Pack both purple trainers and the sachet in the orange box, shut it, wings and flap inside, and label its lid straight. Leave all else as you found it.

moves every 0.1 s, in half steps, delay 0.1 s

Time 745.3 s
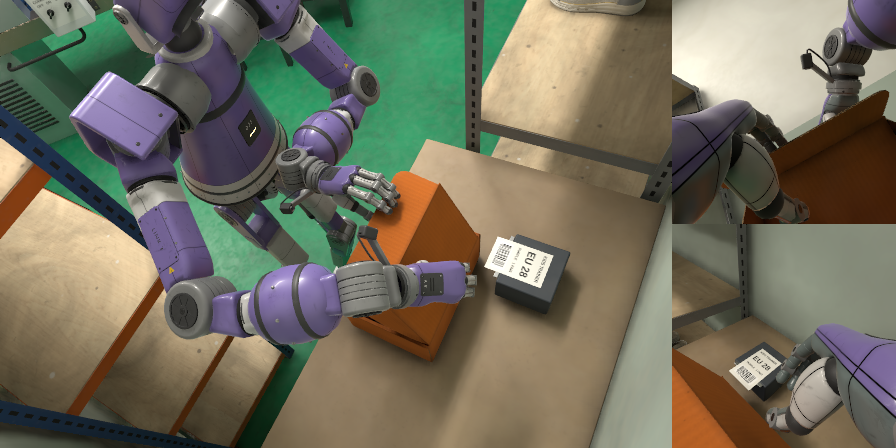C559 R500707335502591542600501493030t515524624i521570625m504569625r487570622e402681317 L474702362575542449463591520066t515494625i521413625m504412625r487412621e459722460

R481512520 L482554501
R476514514 L484554504m500501500
R476514511 L486552508
R476516511 L486550508e490506510
R476518514 L486548508m501503500e491506508
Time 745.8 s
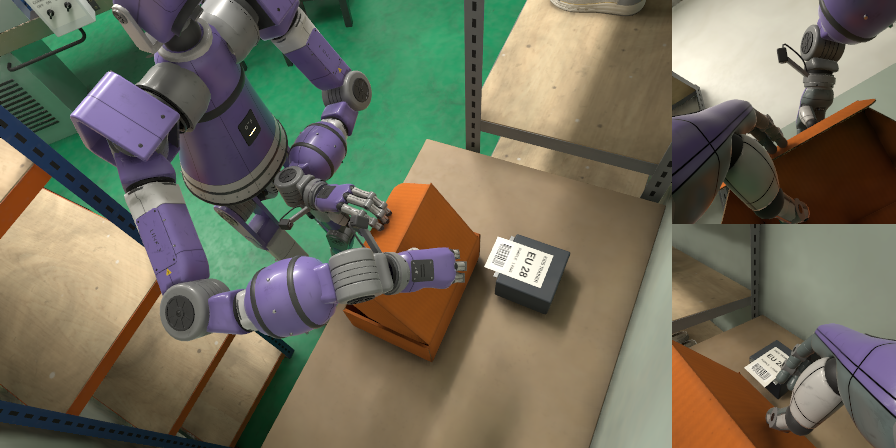C559 R496710341502591542600500495030t515524624i521570625m504569625r487570622e398684317 L469715362575540448465592519067t515494625i521413625m504411625r487412621e453724462

R475520512 L486544508e490506506
R475520512 L484546509
R475520512 L486546508m500504500
R477524513 L491544505
R481524511 L495546503
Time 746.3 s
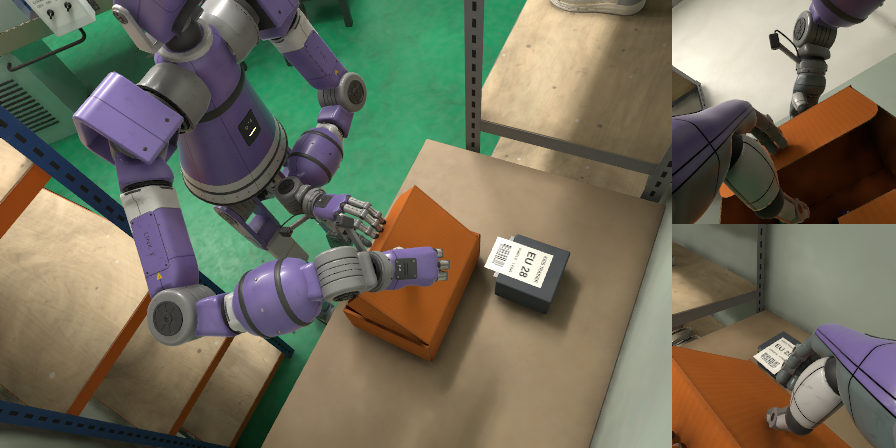C559 R489715345503591542600500495030t515524624i521570625m504569625r487570622e391686316 L465728364575540448465592519067t515494625i521413625m505412625r487412621e450726464

R482526508 L495548503m499503500
R483528510 L494546501
R483530510 L494544501
R482532508 L493544504m500500501
R483530507 L491536505m500499500
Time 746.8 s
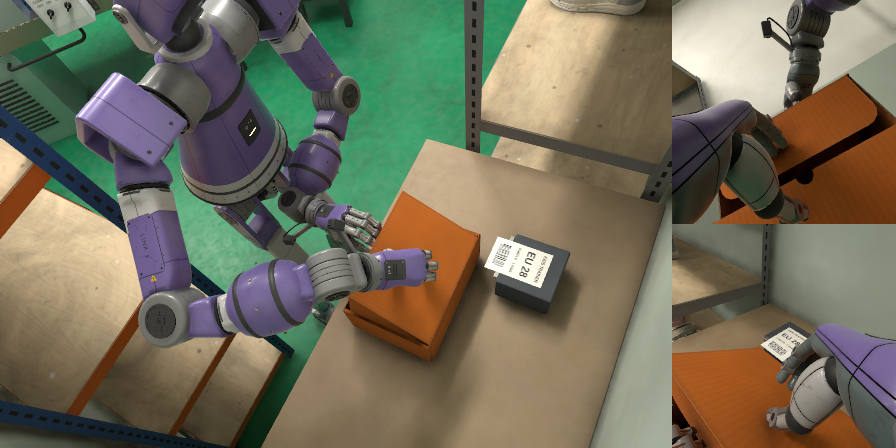C559 R484722348502591542600500495029t515525624i521570625m504569625r487570622e385689316 L463740365575540448465592519065t515494625i521413625m504415625r487412621e446728464

R488526507 L491526505m500498500e495500496
R494516506t500497501 L495514503
Lm500497500
Rt500496501 Lm500497500
R500502500 Lm500496501
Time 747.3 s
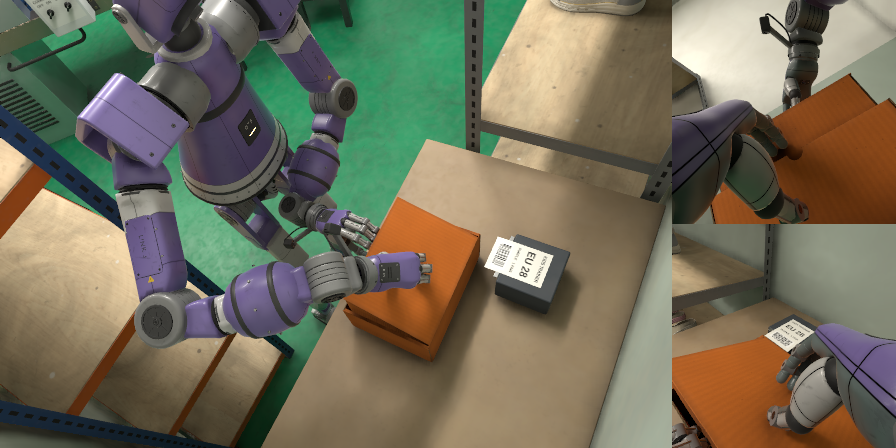C559 R481727349502591542600500495028t515526624i521570625m504569625r487570622e383690316 L461746366575540448465592519064t515494625i521414625m504415625r487412621e445728463

Rt500495501
R498508501 L499496503i500498501m501496501
R495516503 L497490511501502502500i500499500m501495500
R493524504t500495500 L503482537498510504500
R491530505 L517474566496520509500i500501500
